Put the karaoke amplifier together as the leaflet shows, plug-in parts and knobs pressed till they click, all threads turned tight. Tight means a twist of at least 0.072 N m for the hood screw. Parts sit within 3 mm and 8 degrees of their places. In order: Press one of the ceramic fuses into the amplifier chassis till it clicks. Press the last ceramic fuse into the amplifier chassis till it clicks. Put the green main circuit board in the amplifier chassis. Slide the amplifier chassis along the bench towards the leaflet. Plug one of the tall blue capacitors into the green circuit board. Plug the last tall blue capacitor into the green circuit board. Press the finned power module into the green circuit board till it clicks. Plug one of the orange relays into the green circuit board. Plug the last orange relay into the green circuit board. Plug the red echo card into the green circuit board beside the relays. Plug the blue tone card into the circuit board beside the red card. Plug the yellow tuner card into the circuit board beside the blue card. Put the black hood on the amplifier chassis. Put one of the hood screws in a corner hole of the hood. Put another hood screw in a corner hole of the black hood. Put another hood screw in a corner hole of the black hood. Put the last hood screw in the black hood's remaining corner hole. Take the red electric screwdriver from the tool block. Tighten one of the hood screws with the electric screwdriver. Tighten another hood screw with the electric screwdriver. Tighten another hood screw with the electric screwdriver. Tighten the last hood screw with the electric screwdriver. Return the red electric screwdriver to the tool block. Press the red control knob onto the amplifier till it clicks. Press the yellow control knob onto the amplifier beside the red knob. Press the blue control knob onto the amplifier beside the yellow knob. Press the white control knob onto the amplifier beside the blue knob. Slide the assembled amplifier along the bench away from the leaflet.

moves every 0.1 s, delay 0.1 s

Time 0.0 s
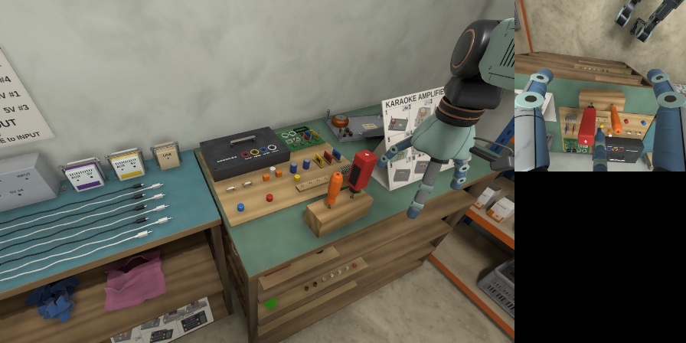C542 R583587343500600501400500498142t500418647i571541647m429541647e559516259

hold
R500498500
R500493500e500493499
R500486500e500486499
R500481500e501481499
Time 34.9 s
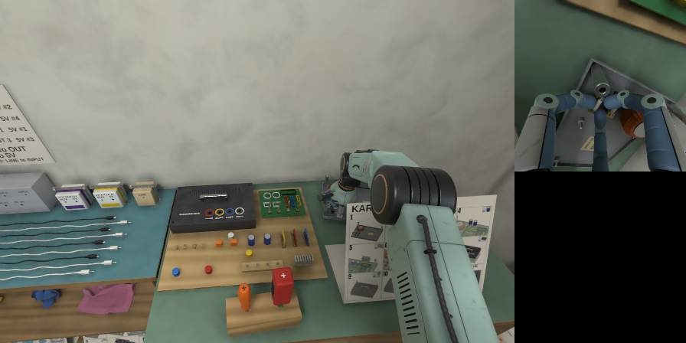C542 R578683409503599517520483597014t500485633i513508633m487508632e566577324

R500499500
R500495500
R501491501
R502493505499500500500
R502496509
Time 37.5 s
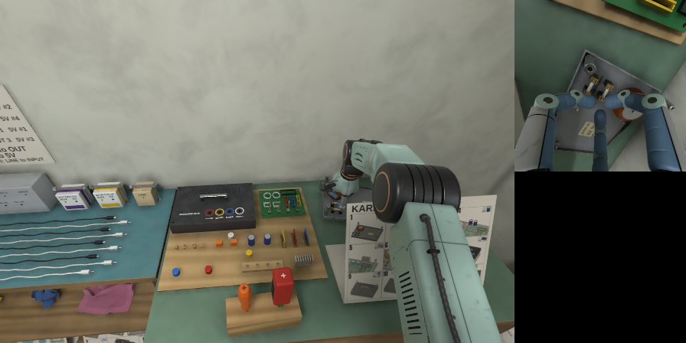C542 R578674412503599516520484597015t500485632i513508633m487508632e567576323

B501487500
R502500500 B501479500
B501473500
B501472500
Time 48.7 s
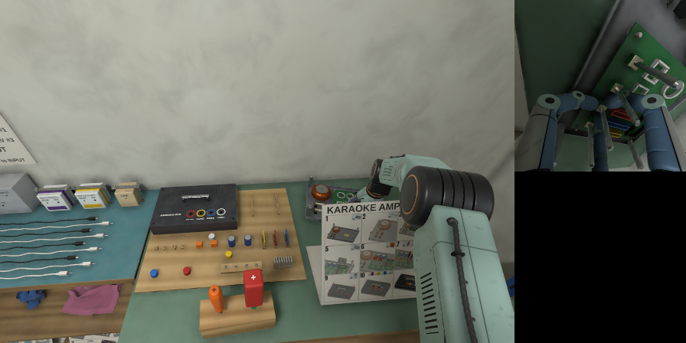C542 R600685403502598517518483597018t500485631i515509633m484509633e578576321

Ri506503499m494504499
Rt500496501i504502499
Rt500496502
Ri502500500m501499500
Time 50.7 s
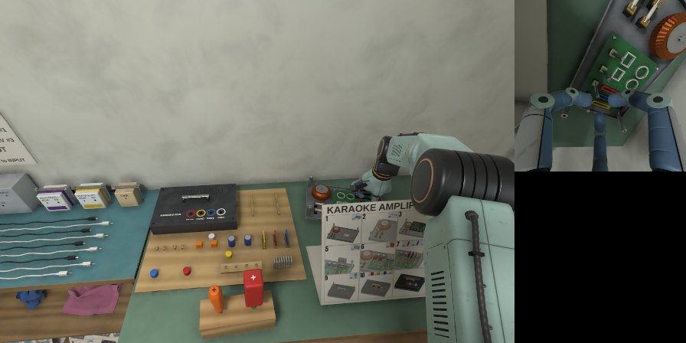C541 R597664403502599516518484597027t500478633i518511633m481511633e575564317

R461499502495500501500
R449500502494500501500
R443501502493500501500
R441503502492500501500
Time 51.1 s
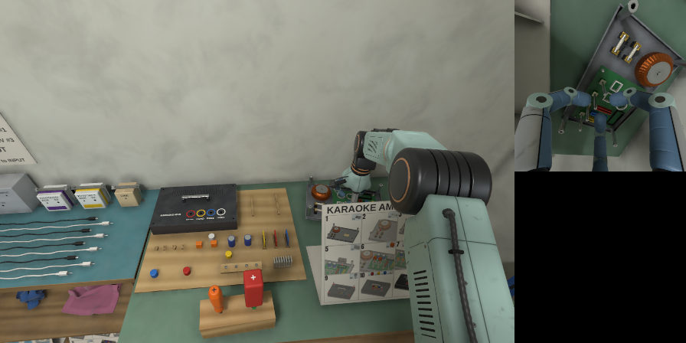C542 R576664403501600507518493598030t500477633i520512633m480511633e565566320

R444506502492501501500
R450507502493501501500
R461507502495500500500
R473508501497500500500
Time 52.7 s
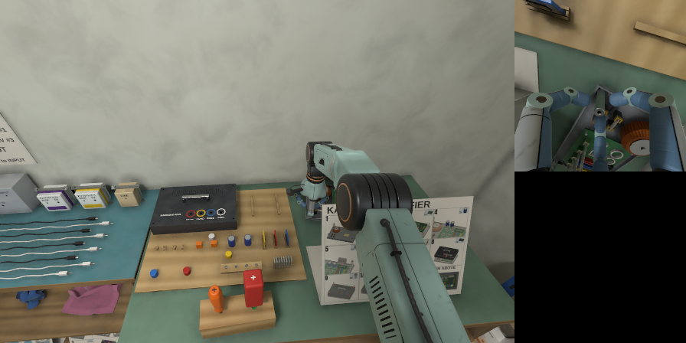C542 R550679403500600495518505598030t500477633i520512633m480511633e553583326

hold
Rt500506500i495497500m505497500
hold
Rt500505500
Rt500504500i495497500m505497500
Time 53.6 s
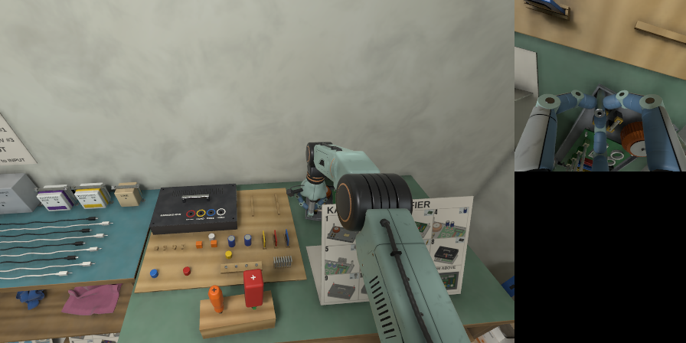C542 R550679403500600495519505598010t500487633i511506634m489507634e553583326

Rt500507495i490494492m511494492
Rt500513490i482490484m518489484
Rt500514489i482489482m520489482
R500500500t500513490i482490483m519489483
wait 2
R500500498
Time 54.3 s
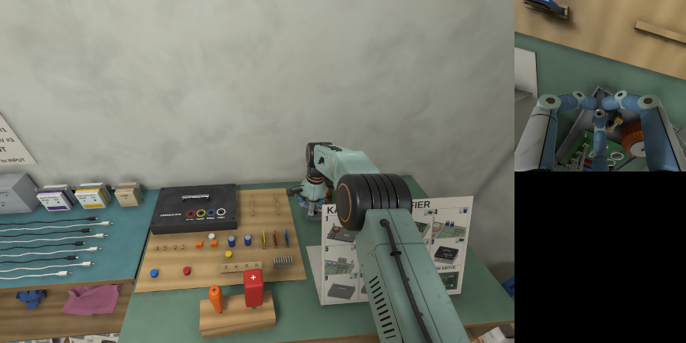C542 R550679403500600495519505598008t500488632i510505632m489506632e553583326

R500500495499499500500
R499500494499498500500t500513490i480489482m520488482
R499500493t500514489i478487478m522486478
R499500493499499500500t500515488i476485475m525485475
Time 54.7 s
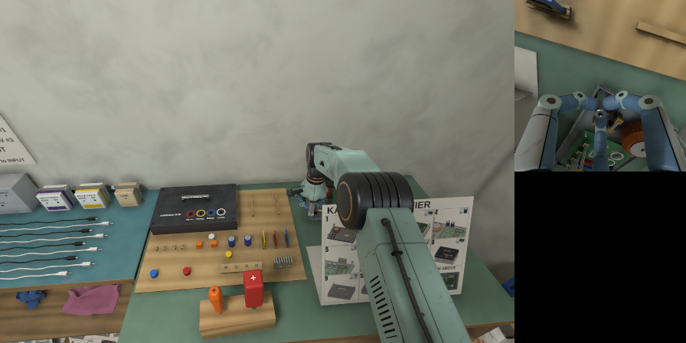C542 R550679402500600495517505598008t500489631i510507633m489507633e553581325

Rt500516487i475484473m526484473
R499500495
hold
R499500494t500517485i474484470m527483470
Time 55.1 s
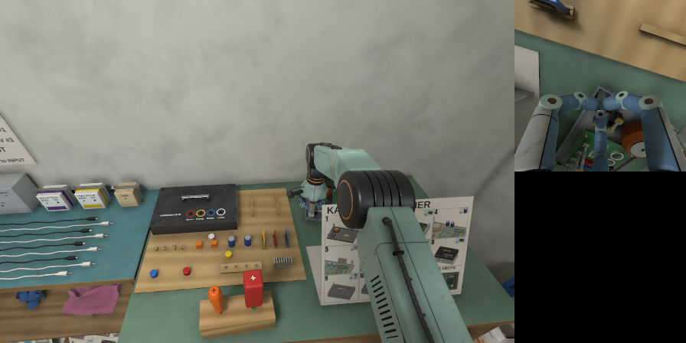C542 R550679402500600495516505599008t500490631i510507633m489508633e553581325

R497500486499497500500t500518484i473483468m528482467
R495500477498494500500i472483467m529482467
R493500471497492501500t500519483i473482468m529482468
R491500468497491501500
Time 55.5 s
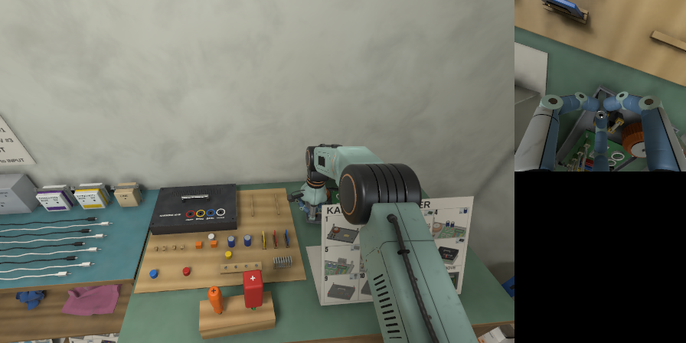C542 R549679396501600495509505599008t500491631i509509633m488509634e552574323

R490500468497492501500
R490500468497492501500t500516483m531480465
R490500470497492501500
R491501473497493500500
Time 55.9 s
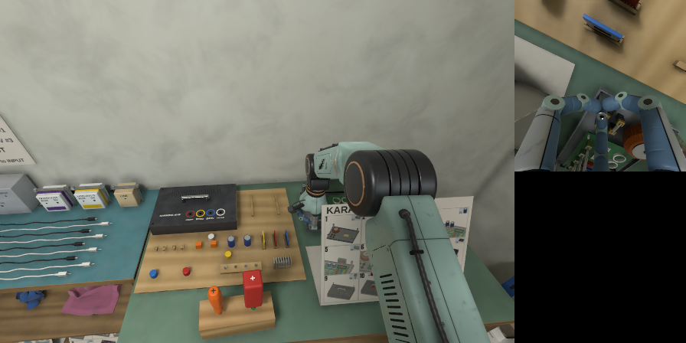C542 R547679385501600493497507600008t500494630i509506632m485511635e551564319

R492501481497496500500
Rt500514486i476489474m533478462
hold
hold
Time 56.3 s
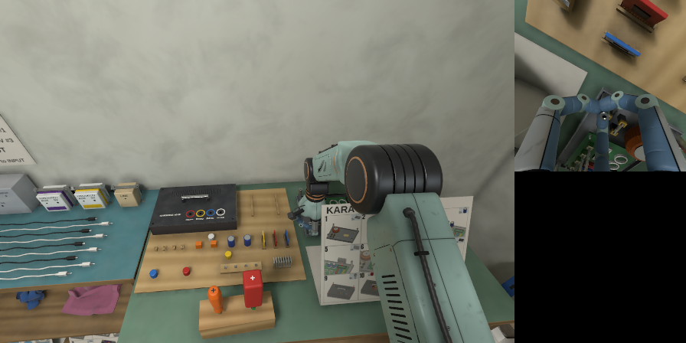C542 R547679382501600491494509599005t500495629i508502630m486512635e550563318

R498501488498496501500
R501501480497493501500
R503501476497493501500
R504501478497493501500
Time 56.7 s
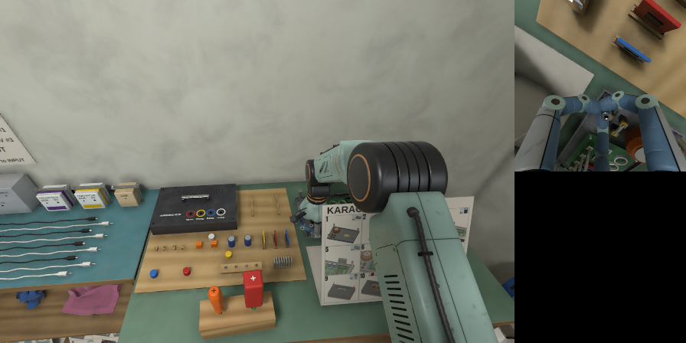C542 R548679376501599489488511599000t500495629i507502629m495504629e551560317

R503499490t500517486i473487473m524485474
hold
R500501500t500501503i497501503m501498503
Rt500499502i498501501m500499501
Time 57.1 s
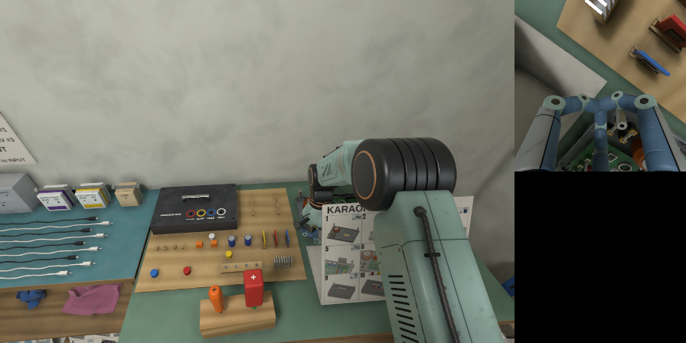C542 R549679374501599488484512598000t500494631i507502631m496504631e552558317

R500499499t500509493i486494489m512492489
R500497500t500516487i478490479m520488480
Rt500512491i483492486m515490487
Rt500507495i489496492m509494492
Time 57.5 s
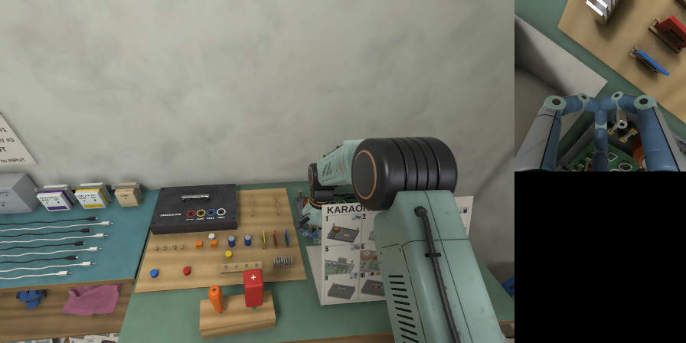C542 R549678374501599488484512598000t500494632i507503632m496504632e552558317

Rt500502498i495499496m504497497
R500496500500501500500t500500499i498501498m501499499
R500488501500502500500
R500484503501507499500
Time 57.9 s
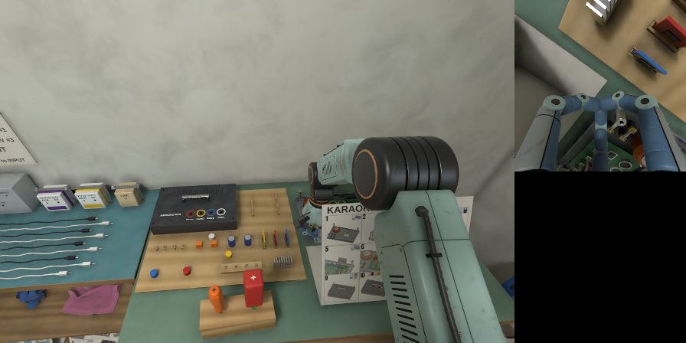C542 R549676374501599488485512598000t500493632i508503632m495504632e552557316

R499485507501514498500t500501499
R498489510501522498500
R498492514502530497500
R499495517503536496500m502499499
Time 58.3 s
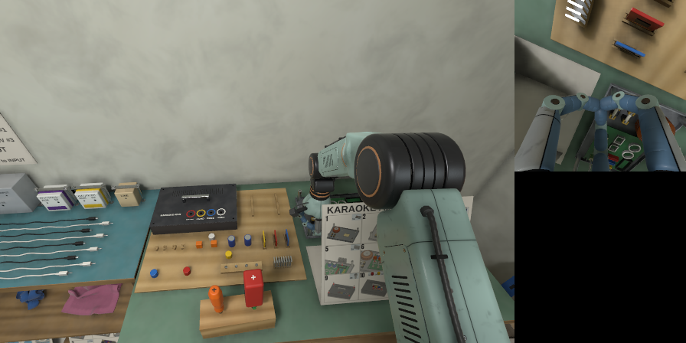C542 R548671378501599490518510598000t500492632i508504632m495504632e552556315

R498499518503538496500
R498503518503538497500i496500498
R498506516503534498500
R498509513503528498500
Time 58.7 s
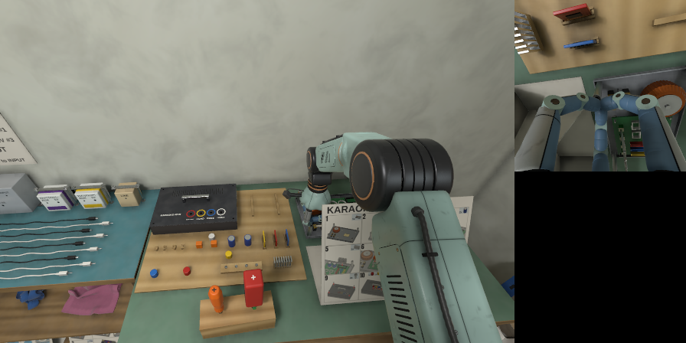C542 R547671386501600493567505574000t500492632i508504632m495505632e551561318

R499511509502521498500
R499513505501513499500
R500515503
R500514501
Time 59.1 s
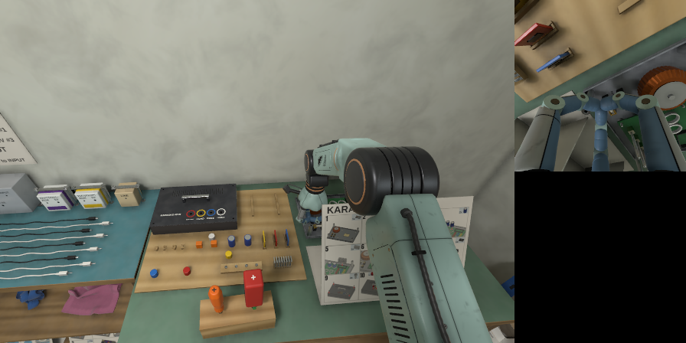C542 R547677389501600494582503558000t500492632i508504632m495505632e551566320

hold
R500502499t500502499
hold
hold
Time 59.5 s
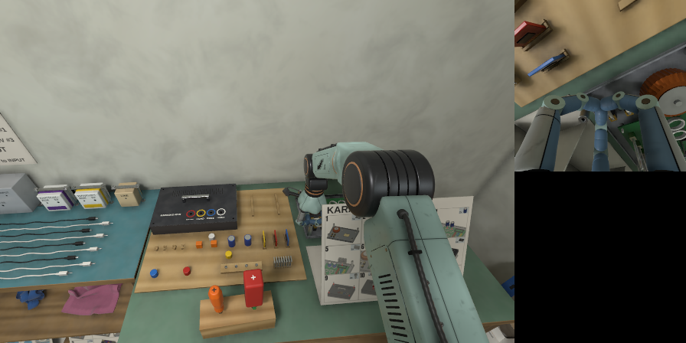C542 R547679389501600495581502558000t500493632i508504632m495505632e551566321

R501500494
R502500487
R503499484
R503499483
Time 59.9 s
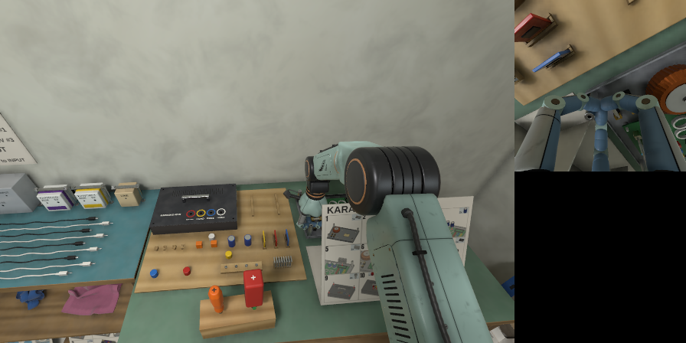C542 R548679384501600495581502558000t500494631i508504632m495506632e551563319

R503500481t500509494i485493489m513491489
R503500481t500516486i476487476m522485476
R502500485t500520481i472484467m526482467
hold
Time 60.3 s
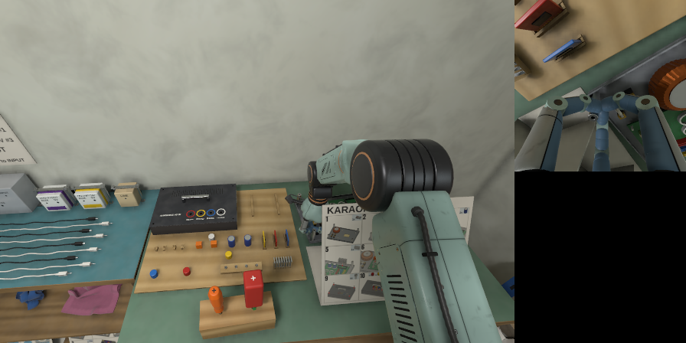C542 R549679379501600495581502558000t500497631i508504632m497505631e552559317

Ri471484468
Rt500519481
R500500495m525482468
R501500492
R502500489i471484467
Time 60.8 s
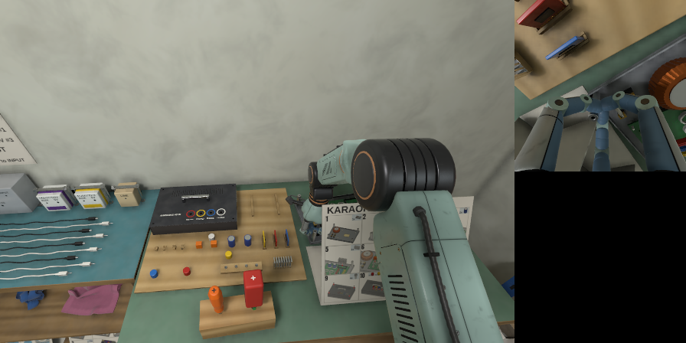C542 R549679379501600495581502558000t500497631i508504632m498505632e552558316

R502500490t500520480m525482467
R501500492
Ri470484467
hold
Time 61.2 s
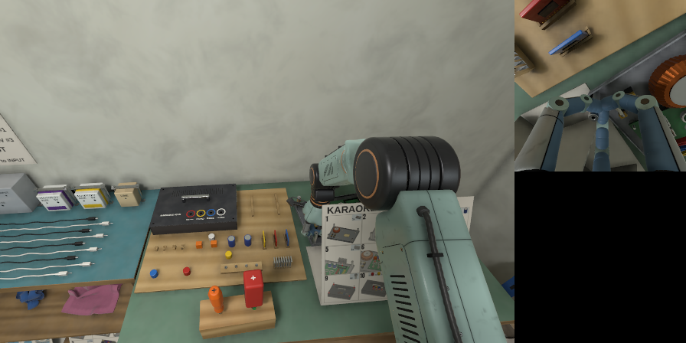C542 R549679377501600495581502558000t500497631i508504632m498505632e552557316

R500500497
R499500502
R499498508
R499490508i470484466m525482466
R501482504t500518482i472485470m523483470
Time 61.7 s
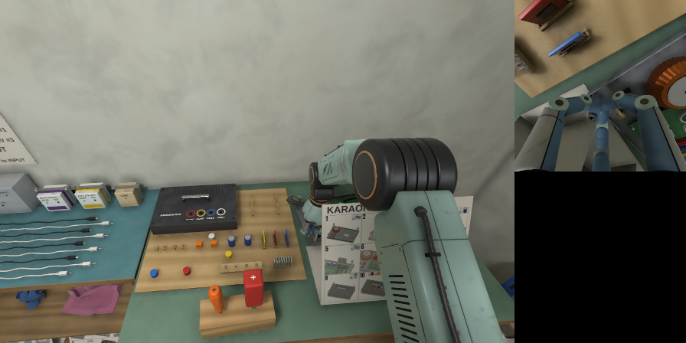C541 R549678380501600495581503558000t500497632i508503632m498505632e552558317

R510478503t500520480i470484467m525482467
R521480504i470484466m525482466
R537483508
R551487512m525481466
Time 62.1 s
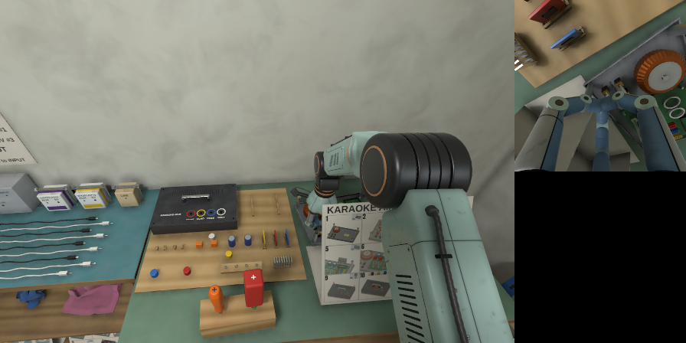C541 R556669381501600495581502558000t500497632i508503632m498506632e557555315

R559491513
R561495513t500517483i473485472m522483472
R563498514500501500500t500514487i477487478m519486478
R563501514t500510490i482490484m514489484
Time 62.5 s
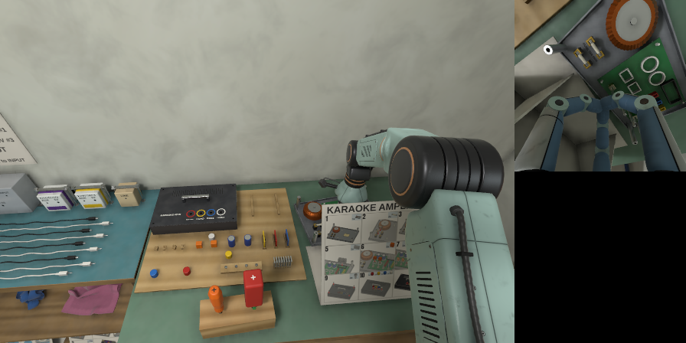C542 R582665387500600495581503558000t500496632i508503632m498505632e570561317

R562505514t500506493i487492489m510492489
R561508513t500502496i492496494m505495494
R551511511t500499500i497499499m500499499
R539513508m500499499
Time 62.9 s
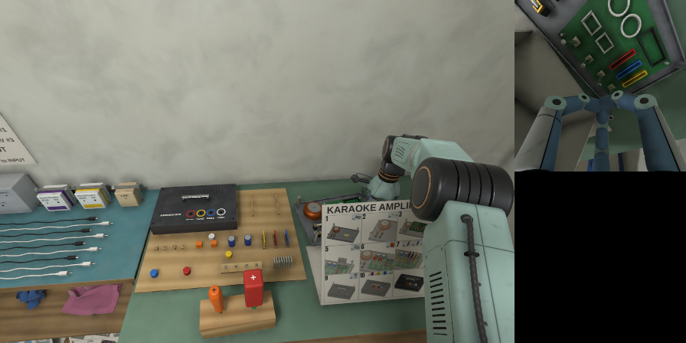C542 R608668393500600494582503557000t500493631i508502632m497505632e584577320

R523515505i497499498
R510517503t500501499
R503519501
R500518501i497499498
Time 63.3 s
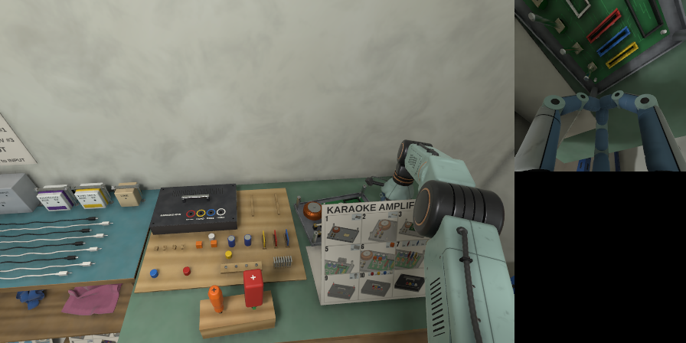C542 R617676395500600494582503558000t500492632i509502633m496505632e588587321

R500511500
R500504500
hold
hold
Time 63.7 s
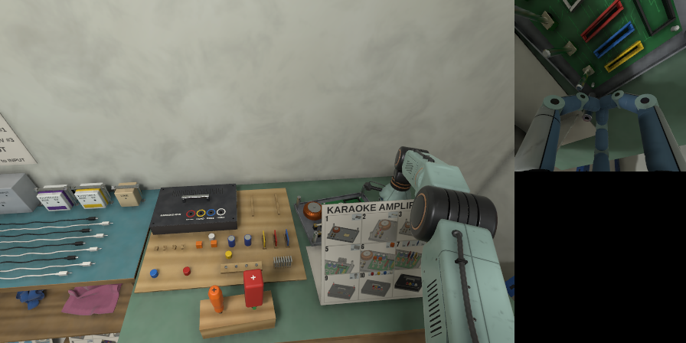C542 R617679395501600495582502558000t500492632i509502633m496505632e588589322

R499500494
R498500488
R499499486
R499500485t500506496i491496493m506494494
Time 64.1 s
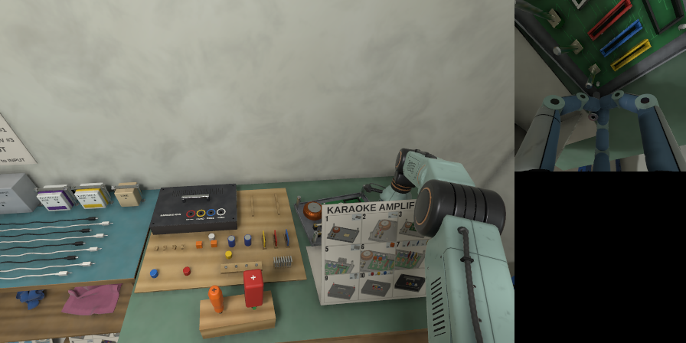C542 R617679392501600495582502558001t500492632i509502633m497508632e587582320

R500500483t500514489i480490481m516486482
R500500481t500521481i472486468m523480469
R500500481t500522480i471486467m523480468
R501499483i471487469m522481470
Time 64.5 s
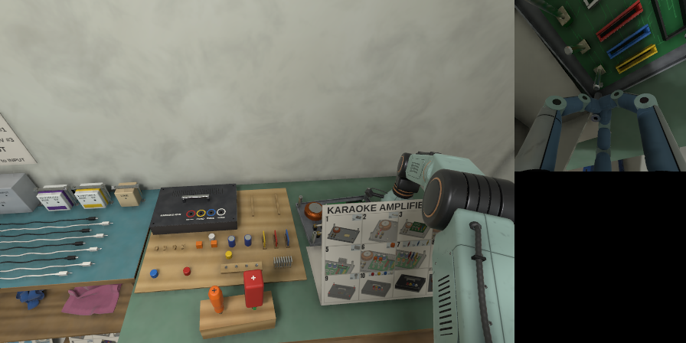C542 R616679386501600495582502558000t500496630i509500631m501507630e587575318

R502499488t500520482i470487469m521481470
hold
Rm521480470
hold
R502500497t500521481i469488468
R502500503m521480469
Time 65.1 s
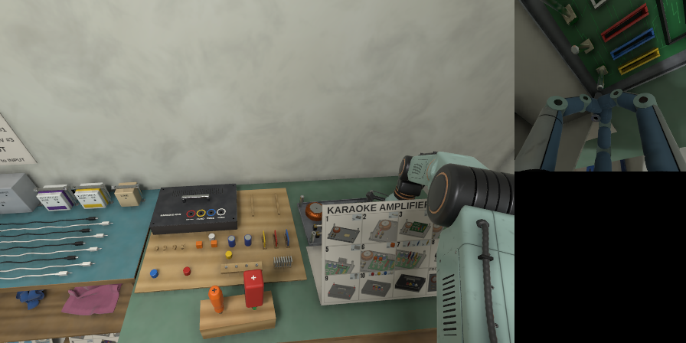C542 R616679384501600495582502558000t500496631i509499631m502507630e587573317

R502498509
R501489508
R500480504
R500475501
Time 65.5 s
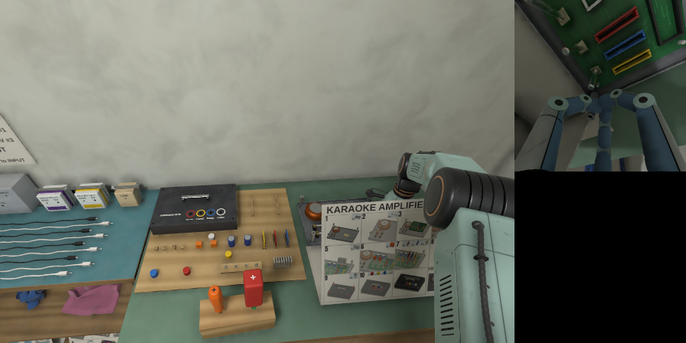C542 R616675387501600495582502558000t500497631i509499631m502507631e586573318

R499478500t500520481i469488468m521481469
R492484502t500512488i477492479m514486479
R483490505t500494498i495503494m496496494
R469493508t500481502i510512501m480505502
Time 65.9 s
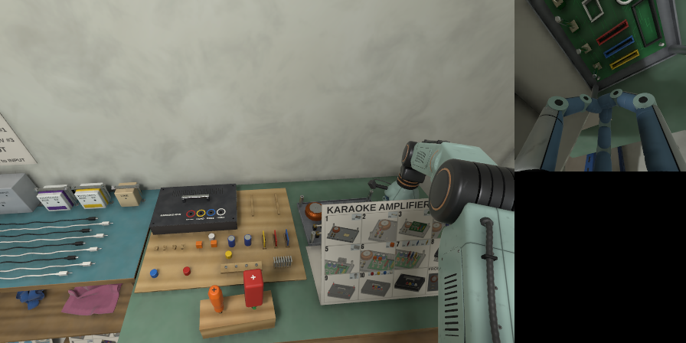C541 R613667388501600495582502558000t500496631i509499631m502507630e584568317

R457495511t500480503i512513502m478507503
R447496512501501500500t500486503m483507504
R441497511t500495500m491502501
R439498508501501500500i502502500m496500500
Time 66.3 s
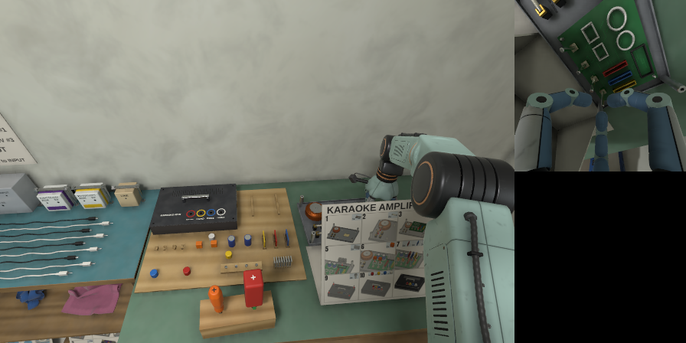C542 R594665392501600496582502557030t500476633i520511633m482513632e573565318

R438499506i500501500m499499500
R439499504501501501500i499500500
R438500501501501501500
R439500498
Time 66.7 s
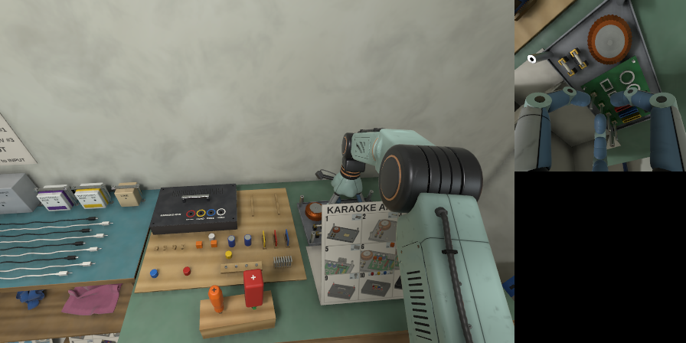C542 R566664394501600497583501556032t500476632i520512633m480512632e559562319

R439500495501501500500
R440501492
R440502490501501501500
R440502488
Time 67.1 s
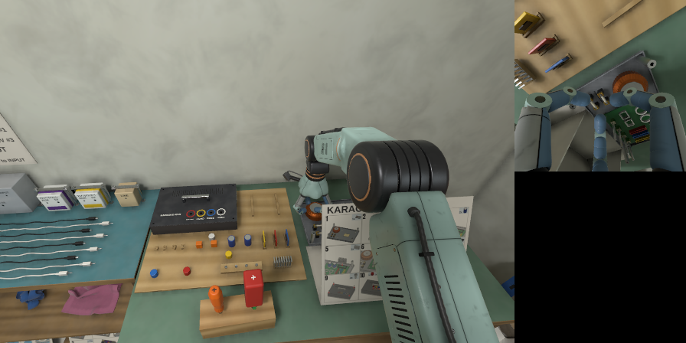C542 R539665391501600498584500555031t500476632i520512633m480512632e546559317

R441502485
R442503482501501500500
R444503480
R447504479
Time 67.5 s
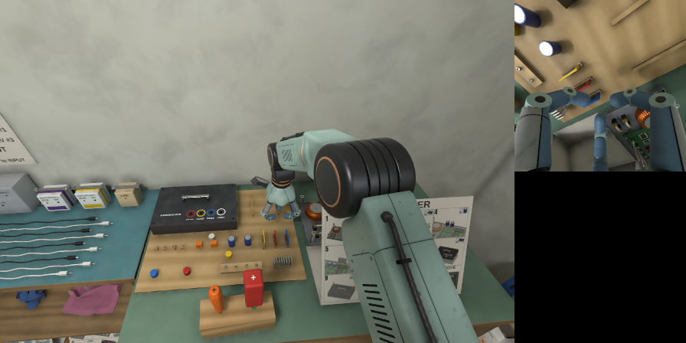C542 R510666383501600499585500553031t500476632i520512633m480512632e533557313

R454504481500501501500
R465505484
R477506489
R489509494
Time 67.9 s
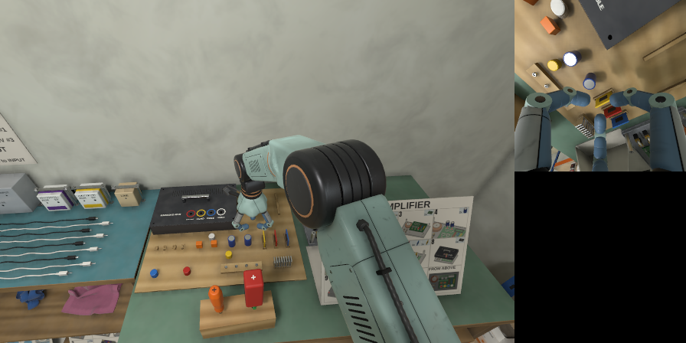C541 R495668376500600500585500553031t500476632i520512633m480512632e525557310

R496512498
R500508500
R500503500501500500500
hold
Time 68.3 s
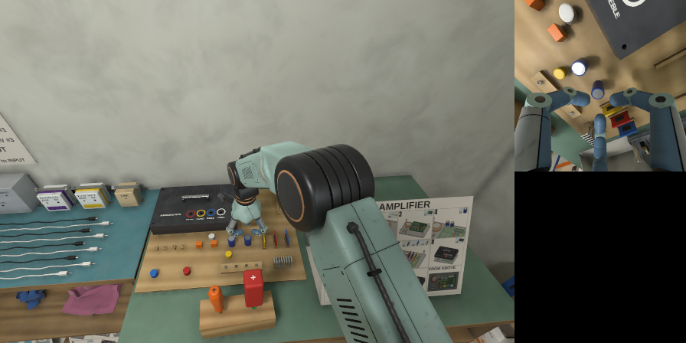C542 R493672375500600499585500553031t500476632i520512633m480512632e524559311

hold
R501506498
R500513496
R500516496
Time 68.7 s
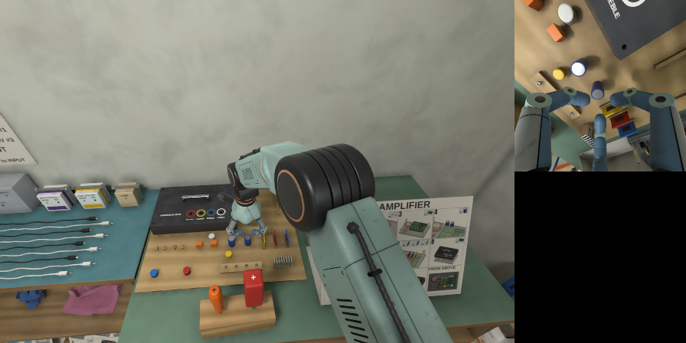C542 R493673375500600500585500553031t500476632i520512633m480512632e524560311

R500515498
R500514499
R500510500
R500505500
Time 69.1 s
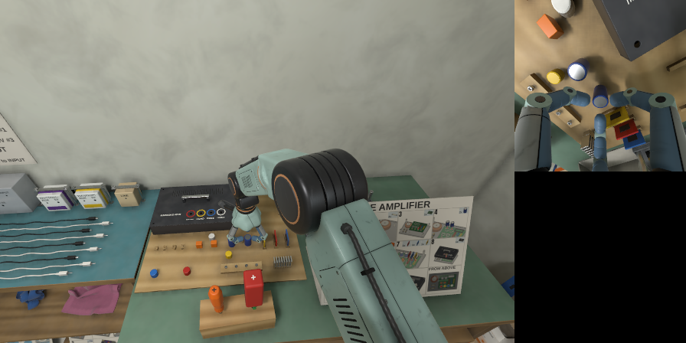C542 R493680374500600500585500553031t500476632i520512633m480512632e523563313

hold
R500500500
Rt500505500i496497500m504498500
hold
Ri496497500m504498500
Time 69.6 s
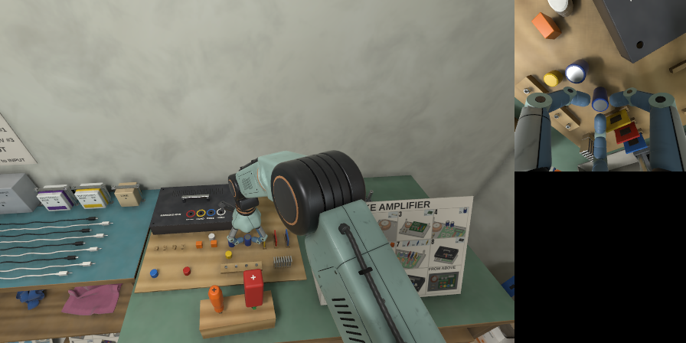C542 R493680374500600500585500553027t500478632i518511633m481511632e523563313

Rt500503500i495497500m504498500
Rt500503500m504498500
Rt500503500i495498500m504497500
Rt500500499i497499498m502498498
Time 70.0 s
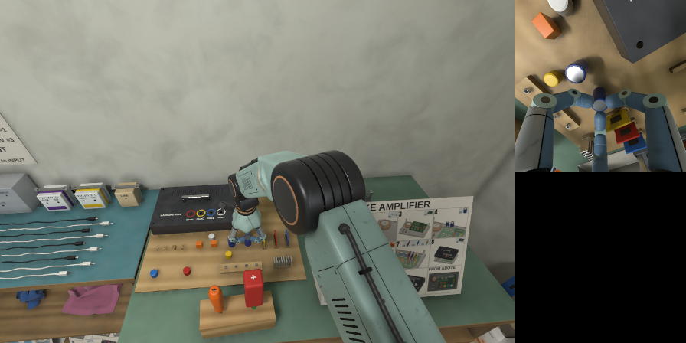C542 R493680374500600500585500553019t500482633i514508634m485509633e523563313

Rt500502498i495497496m505497497
Rm505497496
Rt500504498
Ri494497496m506497496
